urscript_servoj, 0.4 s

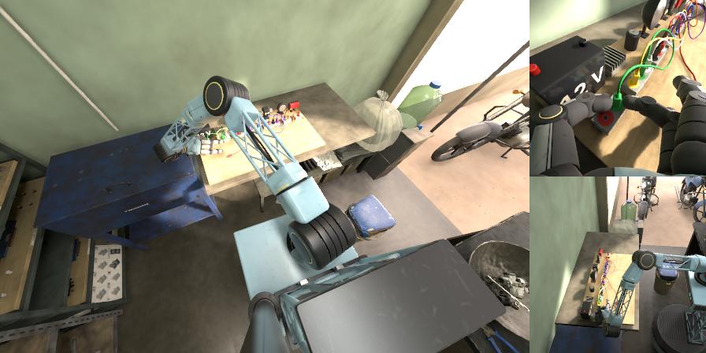R joints -12 71 39 84 80 -92 51, 808 255 56, 51 -70 -49, -79 -61 5, 14, tips 0 -20 156, 30 94 176, 0 17 160, -30 95 176. Torso joints 560. Camera 4 181 855, 48 -17 -86, -33 -94 0
servoj([-0.2083, 1.2352, 0.6869, 1.4601, 1.3926, -1.6054, 0.8947])
rq_move(231)
set_thumb([0.000, -0.020, 0.156])
set_index([0.030, 0.094, 0.176])
set_middle([0.000, 0.017, 0.160])
set_ring([-0.030, 0.095, 0.176])
set_torso([0.560])

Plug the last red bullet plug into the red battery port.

servoj([-0.1846, 1.1643, 0.7293, 1.5057, 1.4377, -1.6056, 0.8781])
rq_move(222)
set_thumb([0.000, -0.023, 0.158])
set_index([0.030, 0.118, 0.162])
set_middle([0.000, 0.020, 0.160])
set_ring([-0.030, 0.119, 0.161])
